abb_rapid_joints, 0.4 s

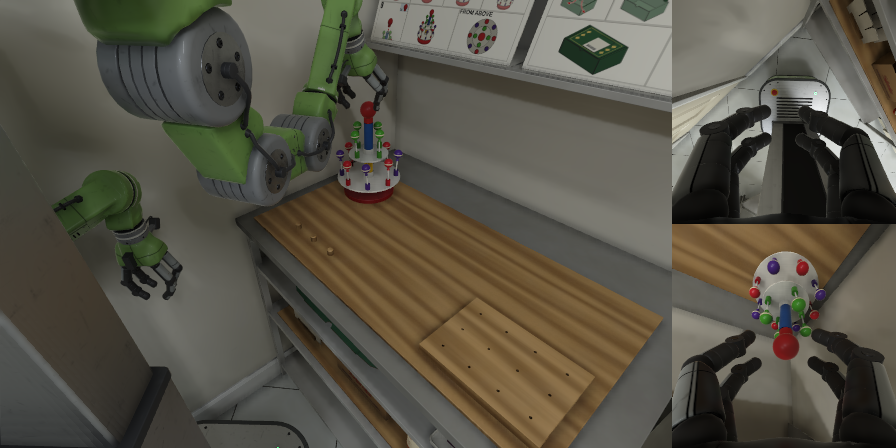R joints 19 25 40 72 116 150 30, 621 -391 297, 36 -16 -92, 37 93 -2, 62, tips 19 -39 146, 18 39 147, -18 37 146, -18 -36 147. L joints -39 -54 53 102 44 -126 173, 242 70 25, 0 0 -100, 0 -100 0, 29, tips 18 23 147, 18 -22 146, -18 -22 146, -18 23 146. Torso joints 737. Base. Camera -320 -386 619, 80 7 -60, 5 -100 -6
T_ROB_R: MoveAbsJ [18.8,24.7,40.3,71.8,115.7,150.2,29.5], vmax, fine, tool0;
T_ROB_R: g_MoveTo 61.9;
T_ROB_R: Set_thumb [18.6,-39.0,146.4];
T_ROB_R: Set_index [18.4,38.8,146.7];
T_ROB_R: Set_middle [-18.4,36.7,146.3];
T_ROB_R: Set_ring [-18.4,-36.2,146.7];
T_ROB_L: MoveAbsJ [-38.7,-53.8,52.9,101.5,44.1,-125.6,172.8], vmax, fine, tool0;
T_ROB_L: g_MoveTo 29.2;
T_ROB_L: Set_thumb [18.4,22.8,146.6];
T_ROB_L: Set_index [18.4,-22.5,146.3];
T_ROB_L: Set_middle [-18.4,-22.5,146.3];
T_ROB_L: Set_ring [-18.4,22.5,146.3];
Set_torso [737.1];
Set_base [0.0,0.0,0.0];

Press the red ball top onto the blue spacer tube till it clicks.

T_ROB_R: MoveAbsJ [19.1,2.7,55.9,83.0,107.8,160.1,21.2], vmax, fine, tool0;
T_ROB_R: g_MoveTo 60.1;
T_ROB_R: Set_thumb [18.5,-37.9,146.9];
T_ROB_R: Set_index [18.4,38.0,147.2];
T_ROB_R: Set_middle [-18.4,37.2,146.1];
T_ROB_R: Set_ring [-18.4,-37.3,146.8];
T_ROB_L: MoveAbsJ [-38.6,-53.6,53.0,101.4,44.1,-125.6,172.7], vmax, fine, tool0;
T_ROB_L: g_MoveTo 29.3;
T_ROB_L: Set_thumb [18.4,23.4,146.9];
T_ROB_L: Set_index [18.4,-22.6,147.0];
T_ROB_L: Set_middle [-18.4,-22.6,147.0];
T_ROB_L: Set_ring [-18.4,22.6,147.0];
